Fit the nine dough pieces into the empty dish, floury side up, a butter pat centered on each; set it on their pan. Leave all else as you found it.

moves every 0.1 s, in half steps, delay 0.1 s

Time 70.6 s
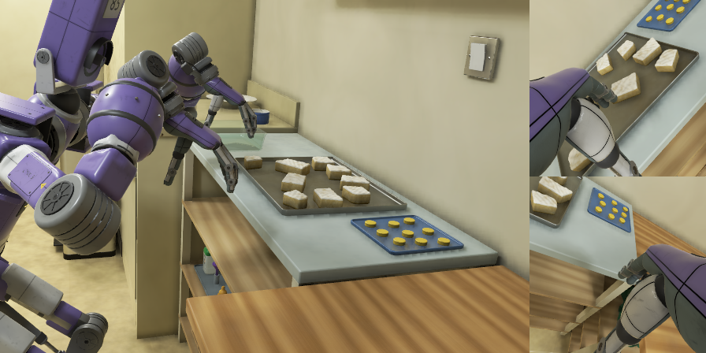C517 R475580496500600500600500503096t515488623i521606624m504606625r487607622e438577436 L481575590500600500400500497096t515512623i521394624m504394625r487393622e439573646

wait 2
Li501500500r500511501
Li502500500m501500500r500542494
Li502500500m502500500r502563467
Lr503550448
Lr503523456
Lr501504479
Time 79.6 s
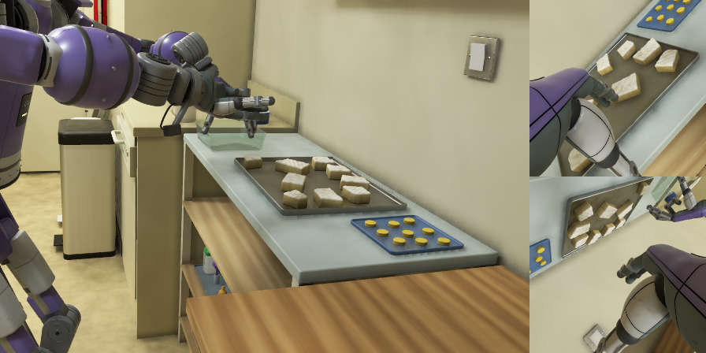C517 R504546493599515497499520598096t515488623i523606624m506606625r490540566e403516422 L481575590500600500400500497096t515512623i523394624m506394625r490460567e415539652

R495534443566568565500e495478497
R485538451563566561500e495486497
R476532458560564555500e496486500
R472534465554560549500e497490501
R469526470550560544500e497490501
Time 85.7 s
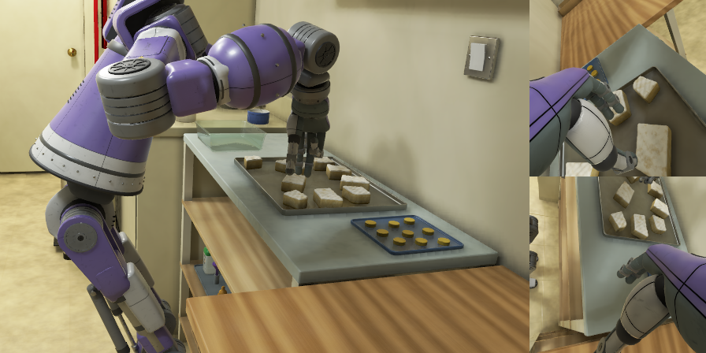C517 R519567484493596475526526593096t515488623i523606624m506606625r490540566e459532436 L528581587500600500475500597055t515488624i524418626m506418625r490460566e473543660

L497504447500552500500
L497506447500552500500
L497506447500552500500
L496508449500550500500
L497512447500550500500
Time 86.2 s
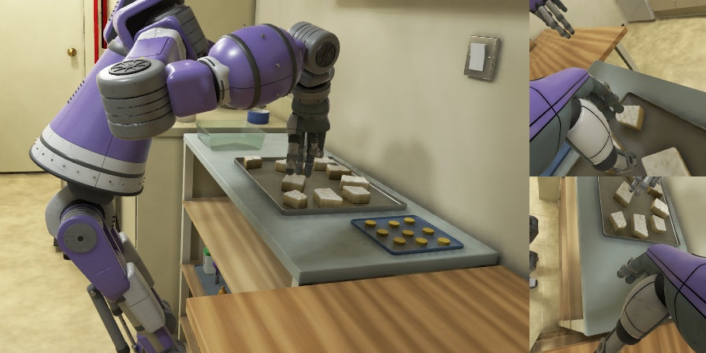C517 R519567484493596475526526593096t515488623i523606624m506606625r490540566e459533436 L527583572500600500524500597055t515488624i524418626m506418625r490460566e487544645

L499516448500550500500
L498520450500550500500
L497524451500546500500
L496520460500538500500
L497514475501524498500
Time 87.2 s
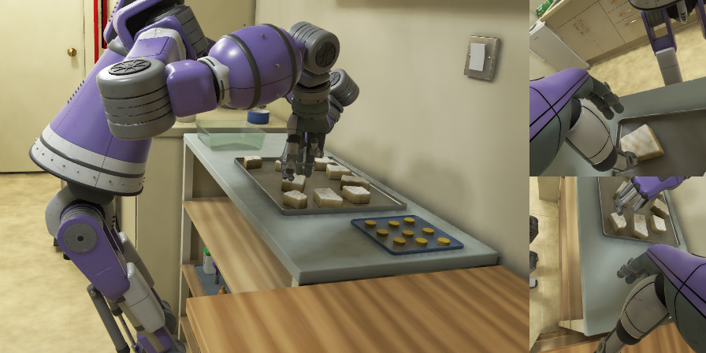C517 R519567484493597475526526593096t515488623i523606624m506606625r490540566e459533436 L526590556500600500571500571055t515488624i524418626m506418625r490460566e496544624

L501554498e492520493
L500546500
L500536500
L500528500
L500514500
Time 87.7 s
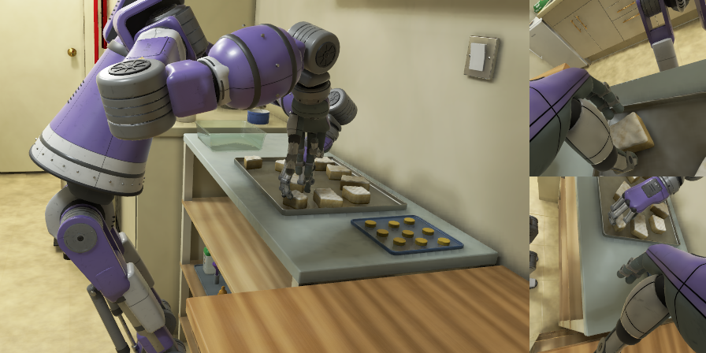C517 R519567484493597475526526593096t515488623i523606624m506606625r490540566e459533436 L526602556500600500571500571055t515488624i524418626m506418625r490460566e495549622

hold
hold
Lt500497500i500503500m500503500
Lt500495500i500505500m500505500
Lt500495500i500505500
Lt500496500i500505500m500505500
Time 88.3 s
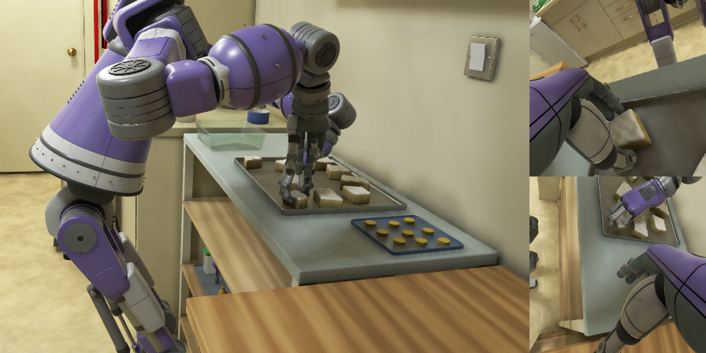C517 R519567484493597475526526593096t515488623i523606624m506606625r490540566e459533436 L526603556500600500571500571046t515484624i524423626m506423625r490460566e495549622

Lt500496500i500505500m500505500
Li500506500m500505500
Lt500496500i500506500m501505500
Lt500501500i500501500m501505500
Lt500498500i500502500m500501500
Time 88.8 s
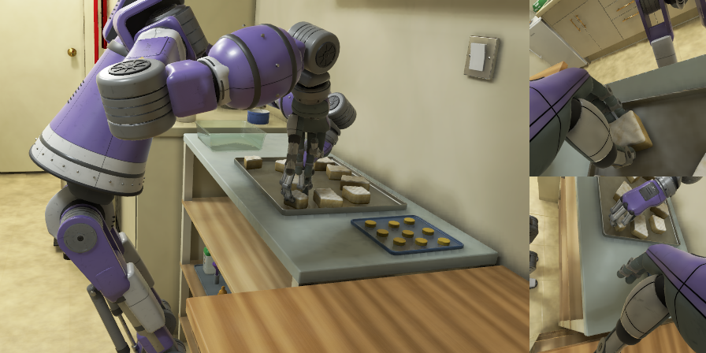C517 R519567484493597475526526593096t515488623i523606624m506606625r490540566e459533436 L526603556500600500571500571038t515482624i524428626m506428626r490460566e495549622

Lt500491499i499504499m500502499r500499499
Lt501485497i499507498m499504498r500500497
Lt501485497i499507498m500506498r500500497
Lt501485497i499509498m500507498r500500497
L500494500r500500497
L500470500r500500497
L498438503r500500497
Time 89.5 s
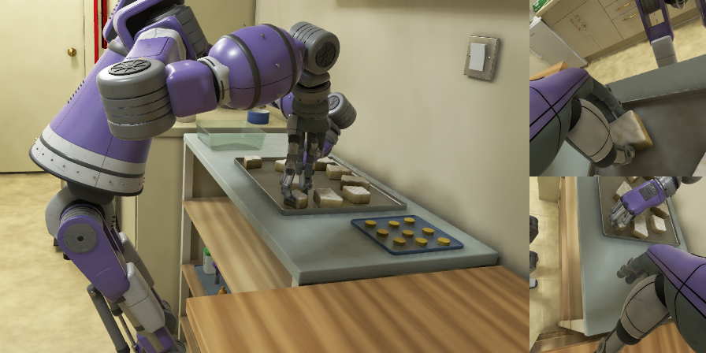C517 R519567484493597475526526593096t515488623i523606624m506606625r490540566e459533436 L526602556500600500571500571036t515480624i524429625m507429625r490460561e495548622

L491412518500490500500
L483408536500480500500r500499497e490466567
L471438567500464500500e465482598
L461478588499452502500e434504617
L456500597499448502500t502485497m499507498r500499499e414512619
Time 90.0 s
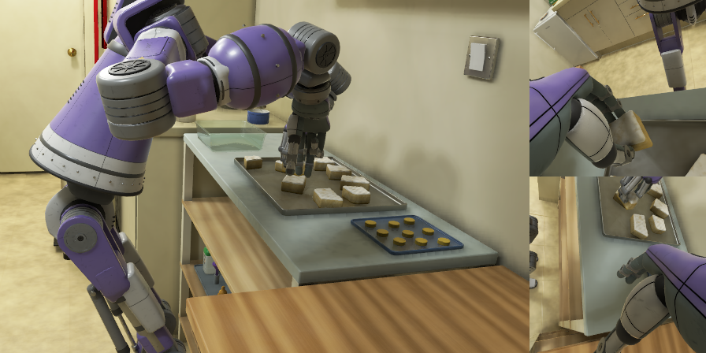C517 R519567484493597475526526593096t515488623i523606624m506606625r490540566e459533436 L521583567501600501555499584036t515480624i524429625m507429625r490459557e488543643

L457502598499448502500e404506610
L457502598499446502500e394498602
L456502597499446502500
L456502597499448502500
L458502596500448500500
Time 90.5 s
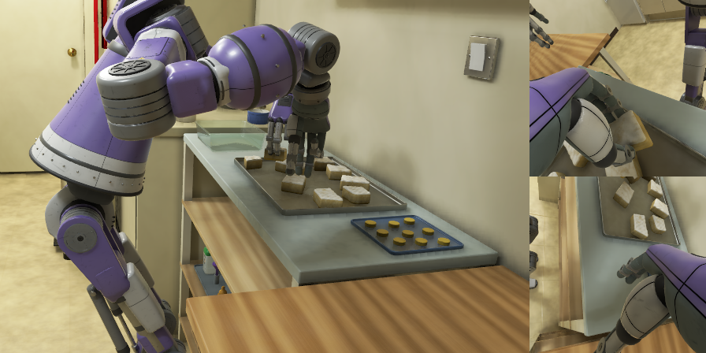C517 R519567484493597475526526593096t515488623i523606624m506606625r490540566e459533436 L509584594501600500507500600036t516480624i524429625m506429625r490458556e458542670

L458502596502448501500
L457502598501448503500
L456502600500446500500
L457502595500448500500
L457502595500448500500
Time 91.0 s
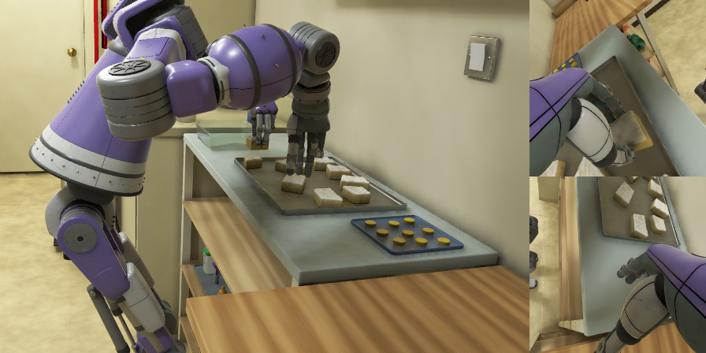C517 R519567484493597475526526593096t515488623i523606624m506606625r490540566e459533436 L498584620501600500458500591036t516480624i524429625m506429625r490458556e423530680

L457502598500448500500
L457502598502448501500
L457502598501446503500
L458502596500448500500e429434474
L457502595500448500500t500485497r500499500
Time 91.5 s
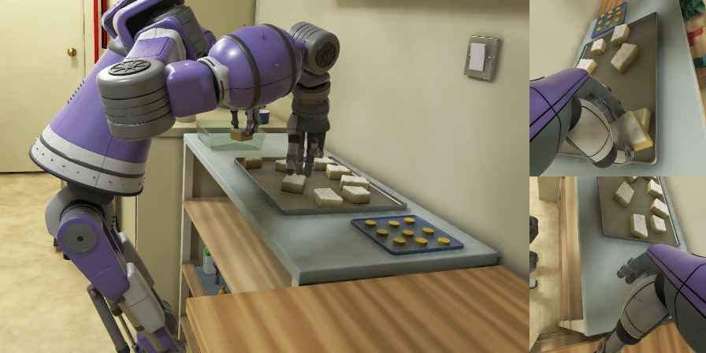C517 R519567484493597475526526593096t515488623i523606624m506606625r490540566e459533436 L486585647500600500420500560036t516480624i524429625m506429625r490458556e399509676

L457500598500446500500
L456502600500446500500
L456502597500448500500
L455502599502446501500
L457502598502446501500
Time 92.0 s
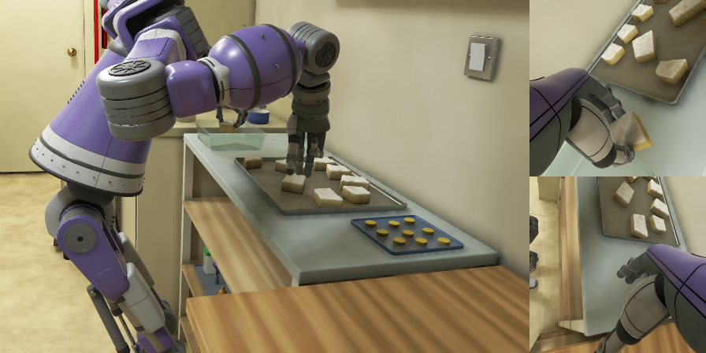C517 R519567484493597475526526593096t515488623i523606624m506606625r490540566e459533436 L474585673500600500401500514035t515480624i524429625m506429625r490457556e388497669

L456500600502446501500
L457500598500448500500
L456502600500446500500e500482496
L457502595502448501500e510480499
L461500588502452501500e517480503
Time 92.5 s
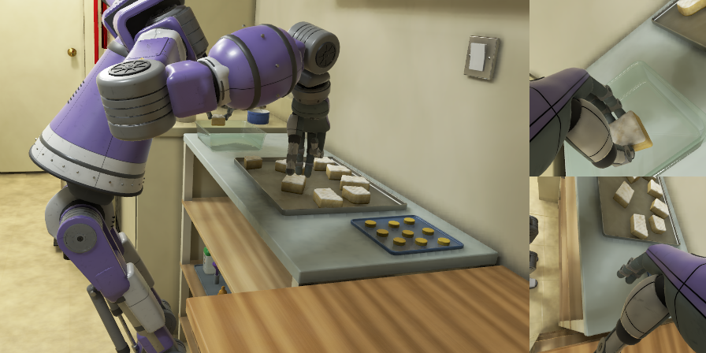C517 R519567484493597475526526593096t515488623i523606624m506606625r490540566e459533436 L463586700500600499407500464035t515480624i524429625m506429625r490457556e388491667

L469500570500462500500
L478498552501472498500
L487502529502484501500
hold
L499498502
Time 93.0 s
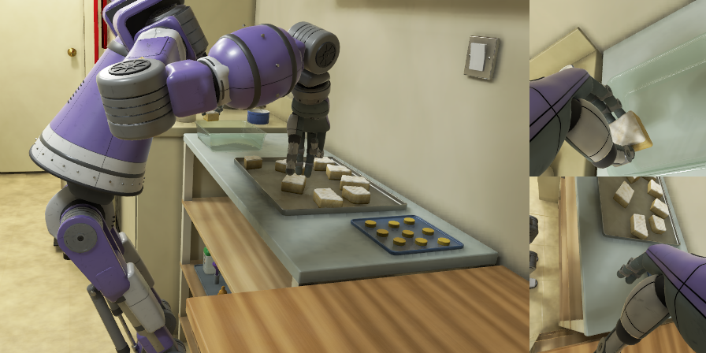C517 R519567484493597475526526593096t515488623i523606624m506606625r490540566e459533436 L457586714500600500420500440035t515480624i524429625m506429625r490457556e390490668

hold
hold
L506520501500506500500
L511542504500512500500
L513552505500512500500
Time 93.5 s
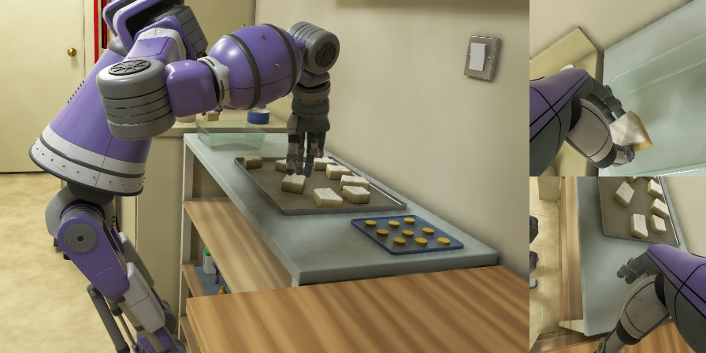C517 R519567484493597475526526593096t515488623i523606624m506606625r490540566e459533436 L457589714500600500418500443035t515480624i524429625m506429625r490457556e391493670

L509550505500508500500
L505546503
L502540501
L500528500
L499522502
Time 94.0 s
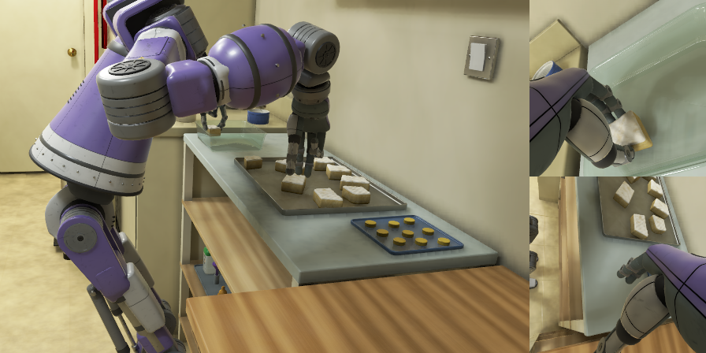C517 R519567484493597475526526593096t515488623i523606624m506606625r490540566e459533436 L459601715500600500415500447035t515480624i524429625m506429625r490457556e395501674

hold
L500504500
hold
L500500500500502500500
hold
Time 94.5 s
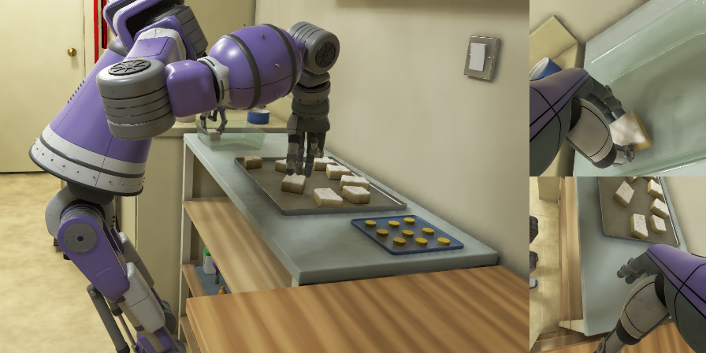C517 R519567484493597475526526593096t515488623i523606624m506606625r490540566e459533436 L459603715500600500415500447035t515480624i524429625m506429625r490457556e395502674

hold
Lt501489498i500506499m500505498
Lt500496500i500502500m500502500
Lt500501500i500499500m500499500
Lt500501500i500499500m500499500
Lt500502500i500498500m500498500
Lt500502500i500498500m500498500
Lt500504500i500495500m500495500r500501501
Lt500502500m500495500r500501505
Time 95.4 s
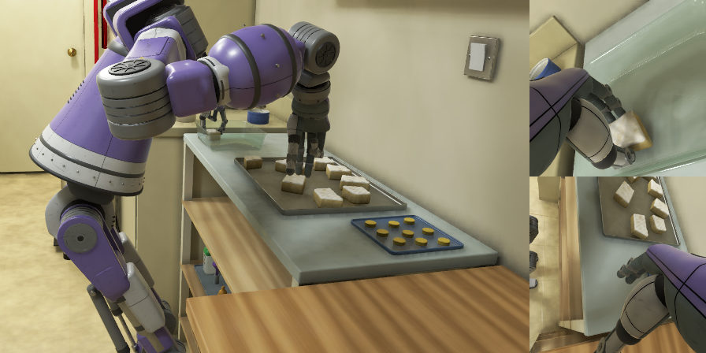C517 R519567484493597475526526593096t515488623i523606624m506606625r490540566e459533436 L459603715500600500415500448043t515484624i524425626m506426625r490457556e395502674

Lr500501505
Lr500501505
L500500500499500502500
L502498501496500514500r500500503e511498504
L506496501492500528500r500501504
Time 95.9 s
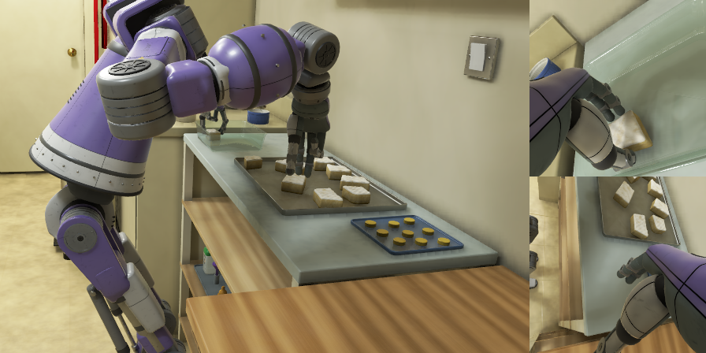C517 R519567484493597475526526593096t515488623i523606624m506606625r490540566e459533436 L459603715496600499415496448048t515485624i524422626m506422625r490459562e396501674

L510492503490502540500r500501504
L511490504487504548500r500501505
L506492501488506551500
L501492498487506553500r500500501
L498492499486508550500r500499498
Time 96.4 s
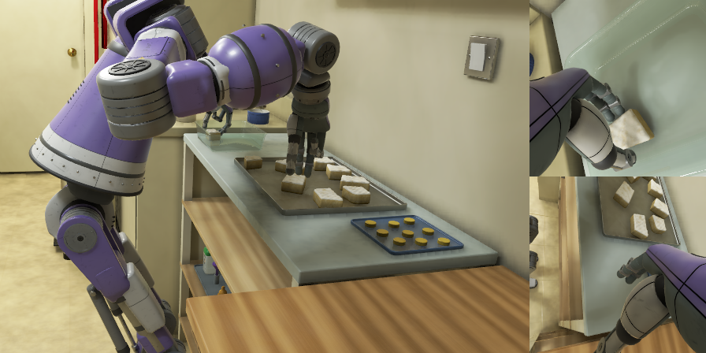C517 R519567484493597475526526593096t515488623i523606624m506606625r490540566e459533436 L459600715454588490424455453048t515485624i524422626m506422625r490460568e404513678

L497494498486508547500
L488496493489506538500
L480498490494504522500
L483498494
L492500498500502504500
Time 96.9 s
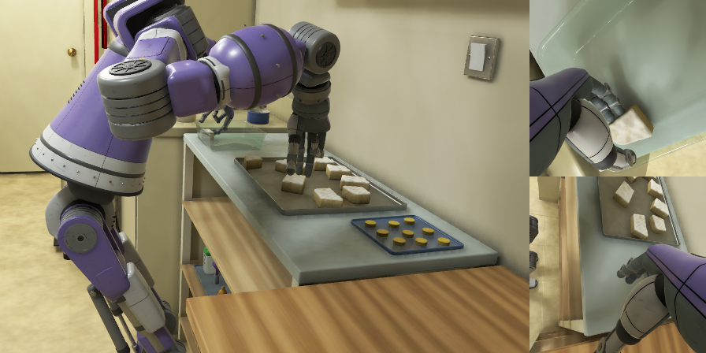C517 R520567484493597475526526593096t515488623i523606624m506606625r490540566e459533436 L455598714432572486437432461048t515485624i524422626m506422625r490459566e411523680

L498502499
hold
hold
hold
L502496501i500502500
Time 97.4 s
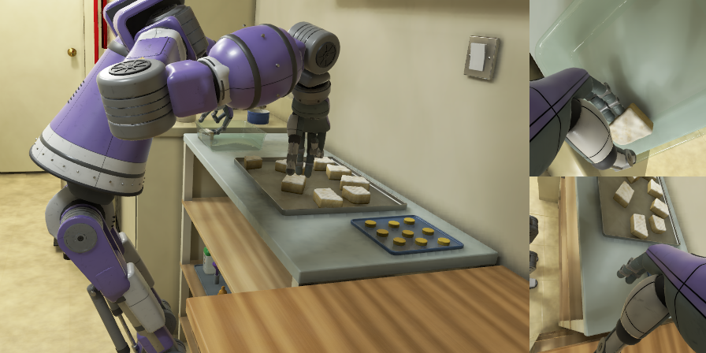C517 R519567484493597475526526593096t515488623i523606624m506606625r490540566e459533436 L455598713431571486438432462048t515485624i524421626m506422625r490459566e411523680

L506490501501500498500i499503500
L503476502506500490500
L500460500512500479500
L500442493520500467500i500499500
L508436479523500462500
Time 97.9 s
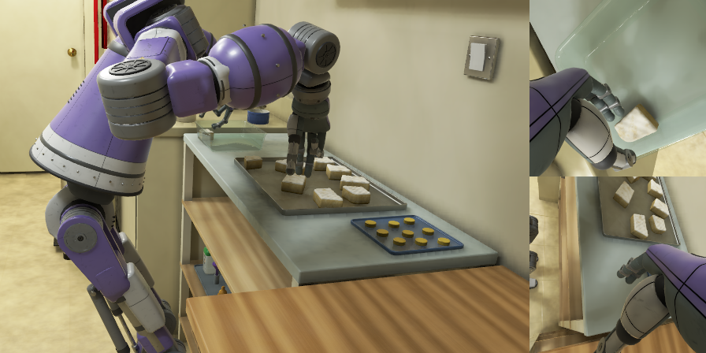C517 R519567484493596475526526593096t515488623i523606624m506606625r490540566e459533436 L456590714442581493429445456047t515485624i523423626m506422625r490459566e404511678

L533448445516500465500
L560470415508502475500
L576488401503504483500
L581498397501504487500
L580500399500504488500
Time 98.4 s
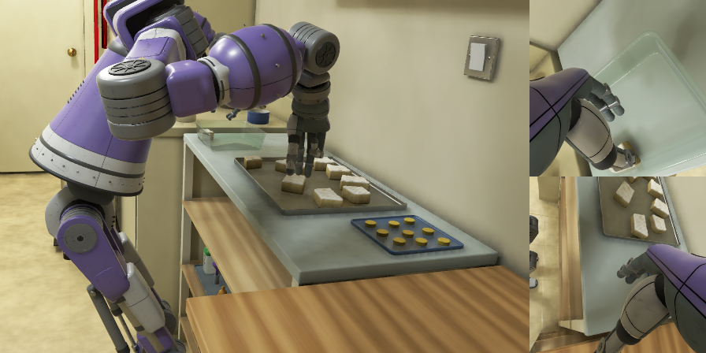C517 R519567484493596475526526593096t515488623i523606624m506606625r490540566e459533436 L472583692461592502418466454048t515485624i523422626m506422625r490459566e400504676

L577500399499504490500
L580500399497506489500
L582500395498506487500
L582500395500506488500e581600505
L580500394499506490500
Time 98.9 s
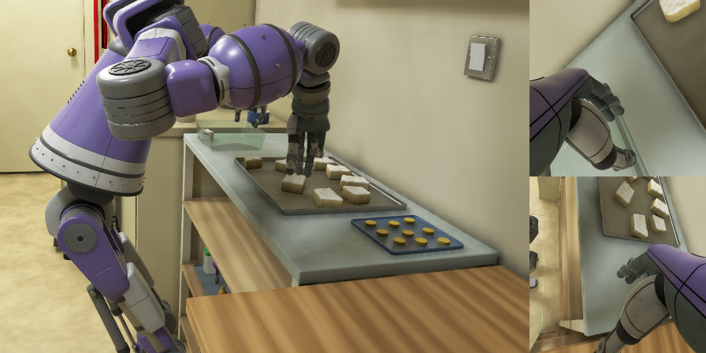C517 R519567484493596475526526593096t515488623i523606624m506606625r490540566e459533436 L494583664471596503413475458048t515485624i523422626m506422625r490459566e416528680

L581498397499506490500
L580500399499504490500
L581500397497504489500
L578500398497506489500
L579500396498506487500
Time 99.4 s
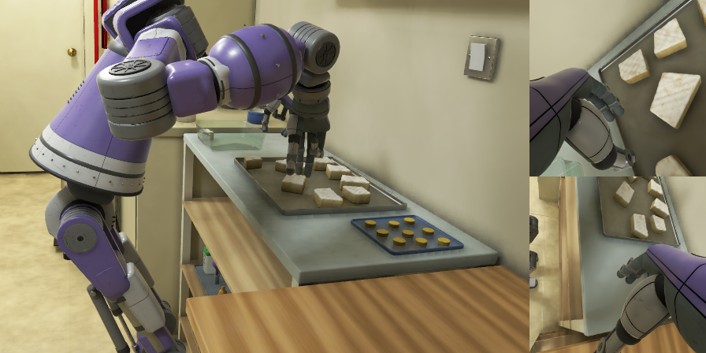C517 R519567484493596475526526593096t515488623i523606624m506606625r490540566e459533436 L516583636481598503409483463048t515485624i523422626m506422625r490459566e445550671

L579500396500506488500
L582502395499506490500e597524435
L580500399497506489500e589514434
L582500395497506486500e584512427
L578502398497506489500
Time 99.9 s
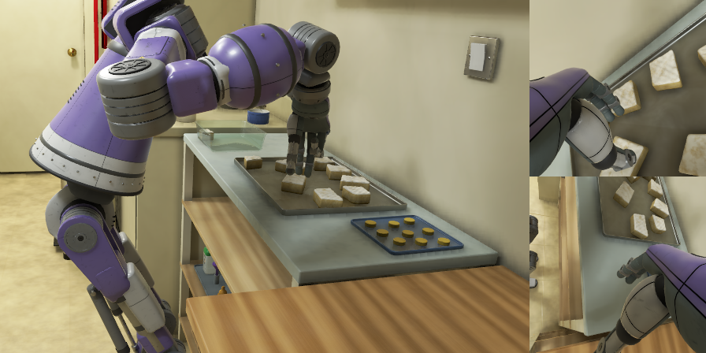C517 R519567484493596475526526593096t515488623i523606624m506606625r490540566e459533436 L539583608491600502406492468048t515485624i523422626m506422625r490459566e471556653

L579498396497508489500
L578502398497508489500
L579512400497506489500
L571524410498506492500e544494424
L555530428
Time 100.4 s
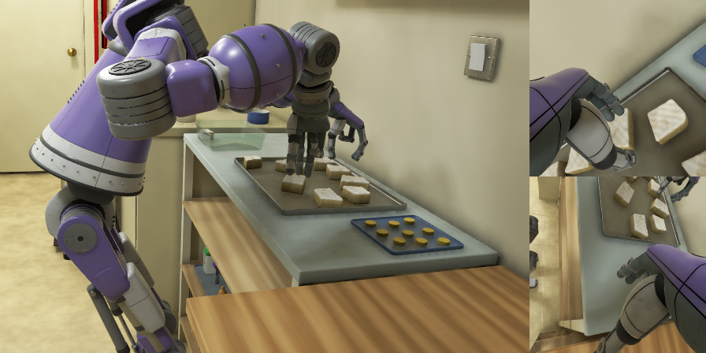C517 R519567484493596475526526593096t515488623i523606624m506606625r490540566e459533436 L560585581499600501404499474048t515485624i523422626m506422625r490459566e488556630

L537526454498502496500
L520516479
hold
hold
L499502502500502500500
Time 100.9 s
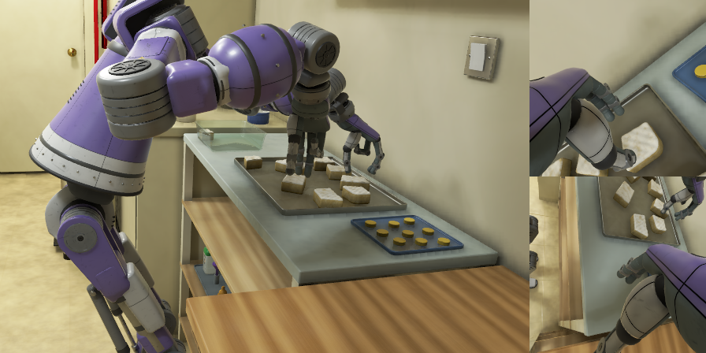C517 R519567484493596475526526593096t515488623i523606624m506606625r490540566e459533436 L565589574500600500403500475048t515485624i523422626m506422625r490459566e491556623

hold
hold
L501522503t500502500i501497500m500497500
L501544503t500508500i501492500m500492500
L500554500
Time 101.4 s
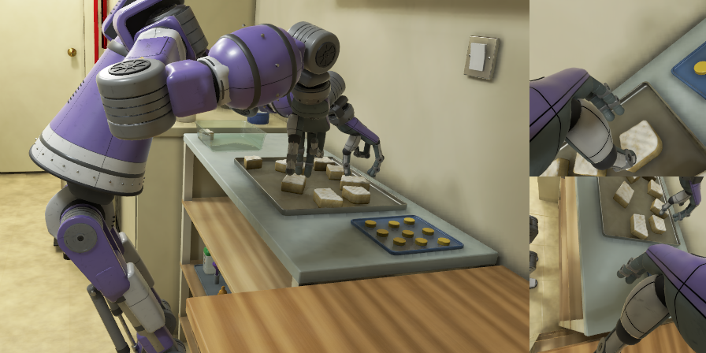C517 R519567484493597475526526593096t515488623i523606624m506606625r490540566e459533436 L565594575500600500403500475053t515487624i524419626m506419625r490459566e489558623

L500550500i500495500
L500540500
L500528500
L500514500
hold
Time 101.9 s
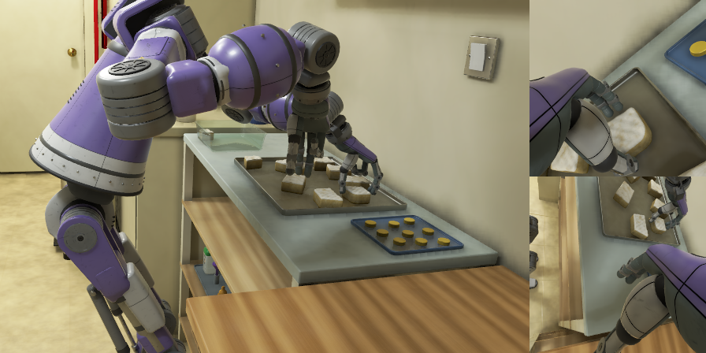C517 R519567484493597475526526593096t515488623i523606624m506606625r490540566e459533436 L565603575500600500403500476063t515493624i524414626m506414625r490459566e487561622

hold
Lt500496500i500502500m500503500
Lt500494500i500504500m500505500
Lm500505500
Lt500495500i500504500m500505500
Lt500496500i500505500m500505500
Lt500496500i500505500m500505500
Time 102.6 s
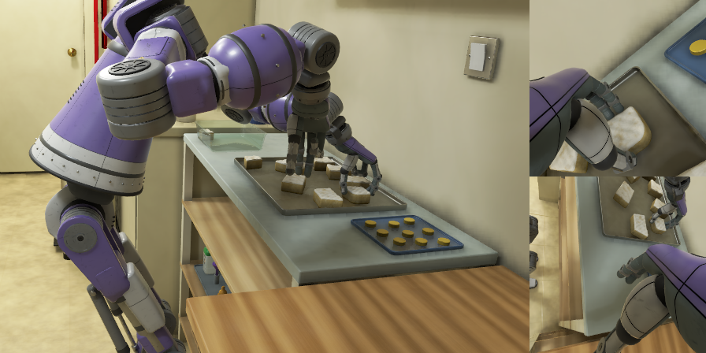C517 R519567484493597475526526593096t515488623i523606624m506606625r490540566e459533436 L565603575500600500403500475052t515486624i524419626m506420625r490459566e487561622

Lt500501500i500505500m500505500
Li500506500m501500500
Lt500497500i500501500m500501500
Lt501489499i499502499m500503499r500500498
Lt501483498i499504499m500507498r500500497
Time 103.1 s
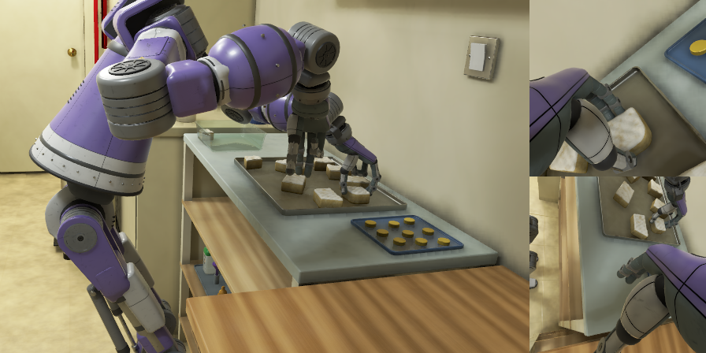C517 R519567484493597475526526593096t515488623i523606624m506606625r490540566e459533436 L565603575500600500403500475048t515487625i524424626m506423626r490459566e487561622

Li499506499r500500497
Lt501485498i500508499m500509498r500500497
L500496500r500500497
L500470500r500500497e510484506
L498438503r500500497
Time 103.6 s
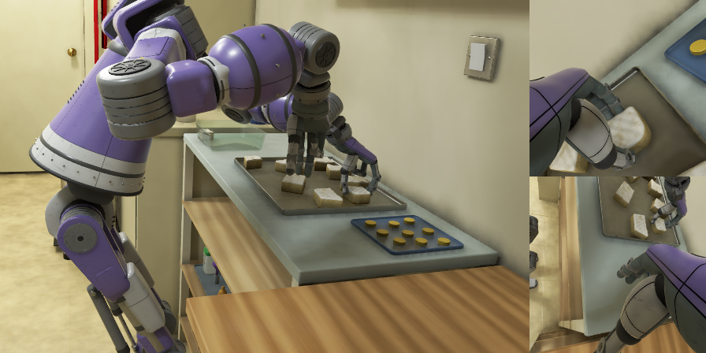C517 R519567484493597475526526593096t515488623i523606624m506606625r490540566e459533436 L565602575500600500403500475046t515485624i524424625m507424625r490459561e488560623

L490410517
L476406537i499507499r500499497
L456436574
L436478602e447504596
L426500614t501484497r500499499e427508606
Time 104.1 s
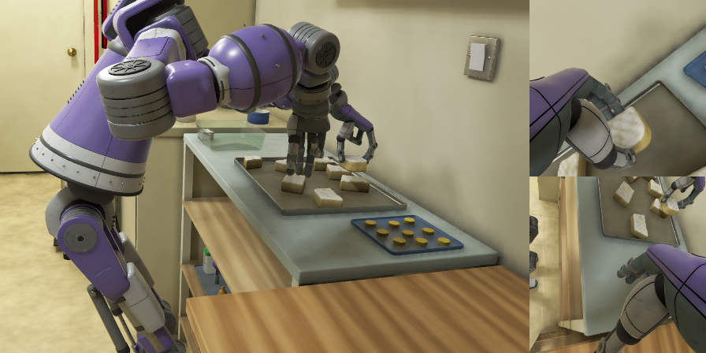C517 R520567484493597475526526593096t515488623i523606624m506606625r490540566e459533436 L558583586500600500403500475046t515485625i524424625m507424625r490458557e483556638

L426502614500498500500e416504601
L421504616e405498597
L419504612e396488591
L417504611501500503500
L416504608
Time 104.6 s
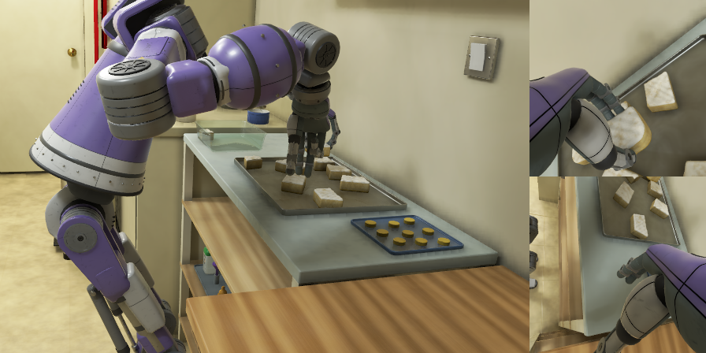C517 R519567484493597475526526593096t515488623i523606624m506606625r490540566e459533436 L537584616501600500403501474046t515484624i524424625m507424625r490457556e457555664

L412504608
L409502604
L411502598e367414551
L408502599e365388538
L405502597
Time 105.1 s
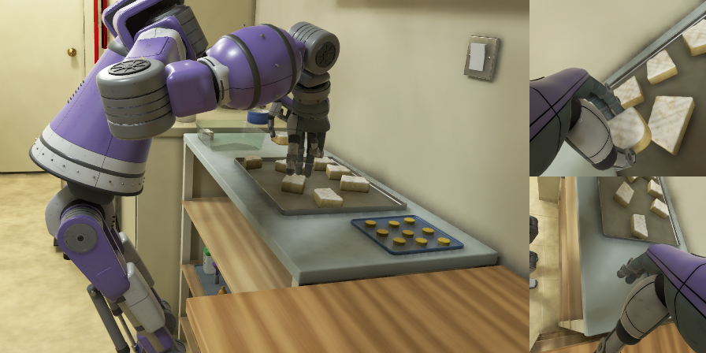C517 R519567484493597475526526593096t515488623i523606624m506606625r490540566e459533436 L513585645500600500403500475046t515484624i524424625m507424625r490457556e421535679

L401502595500498500500
L400502592
L401500590
R500500500 L401500590e448378459
L407502584
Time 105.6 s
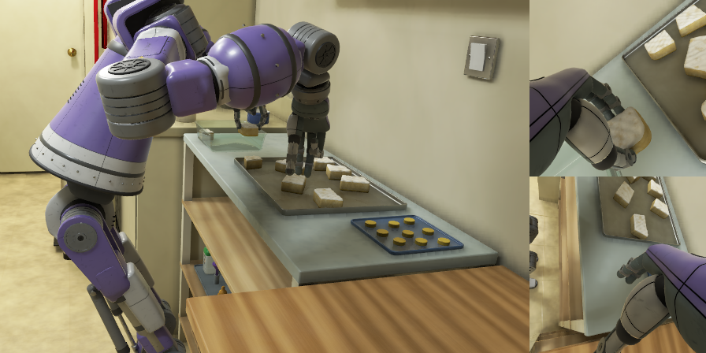C517 R519567484493597475526526593096t515488623i523606624m506606625r490540566e459533436 L486585670500600500403500474046t515484624i524424625m507424625r490457556e398496674

L428500566
L449500546
L474500524
hold
L500500500t500485498r500499499
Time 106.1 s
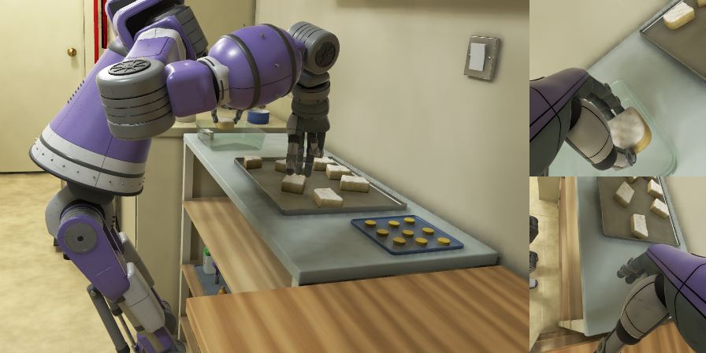C517 R519567484493597475526526593096t515488623i523606624m506606625r490540566e459533436 L472586683501600500403501474046t515484624i524424625m507424625r490457556e395486669

hold
L500504500
L502520501
L502540501
L501550503
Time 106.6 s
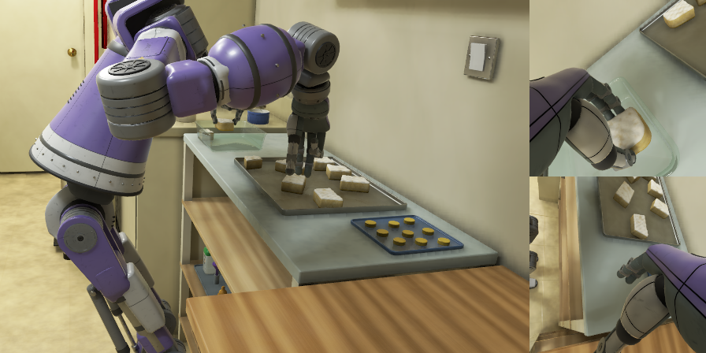C517 R519567484493597475526526593096t515488623i523606624m506606625r490540566e459533436 L472589683500600500403500474046t515485624i524424625m507424625r490457555e395491671

L501550503
L502546501
L501538498
L500528500
L500522500
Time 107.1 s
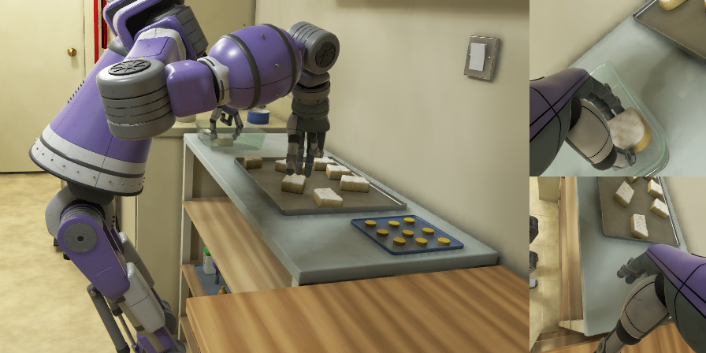C517 R519567484493597475526526593096t515488623i523606624m506606625r490540566e459533436 L472601683500600500403500474046t515485624i524424625m507424625r490457555e395502674

hold
L500502500
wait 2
Lt500492499i500503500m500504499
Lt501500500i500501500m500501500
Lt500501500i500499500m500499500
Lt500501500i500498500m500498500
Lt500502500i500497500m500498500
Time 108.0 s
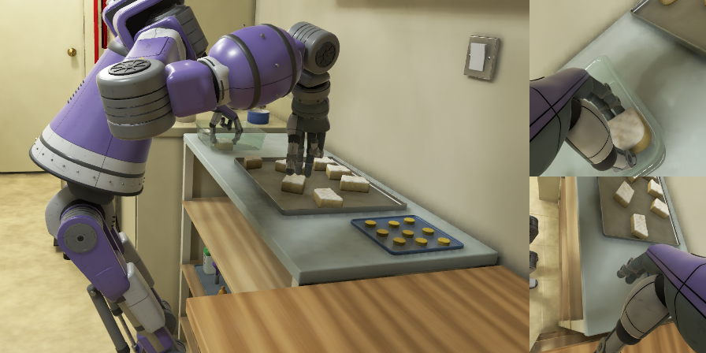C517 R519567484493597475526526593096t515488623i523606624m506606625r490540566e459533436 L472603683500600500403500474050t515487624i524422626m507421626r490457555e395503674

Lt500503500i500497500m500497500
Lt500504500i500496500m500496500r500502504
Lt500502500r500503506
Lr500502507
Lt500499500r500501506
L502498501499500506500r500500504
